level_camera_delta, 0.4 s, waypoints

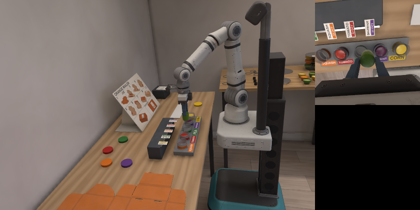R 81 591 1223, 0 100 1, 27 -1 96, 39. Base. Camera 730, -5 39 92, 99 13 0

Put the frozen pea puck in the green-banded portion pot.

R497520474499500500496 B500500500
